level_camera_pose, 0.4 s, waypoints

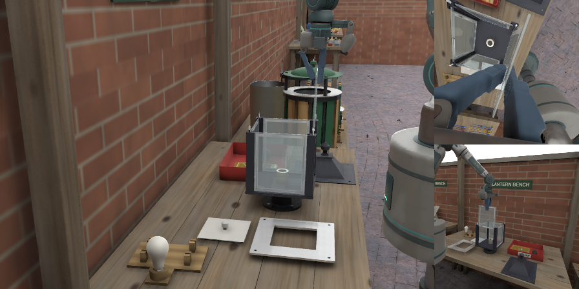R 317 248 1528, -2 100 -2, 98 1 -22, 3. Base. Camera 684, 0 29 96, 100 1 0
R579562632498600498598501478003 B500500500

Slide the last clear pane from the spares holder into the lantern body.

R579592631499600500598501478000
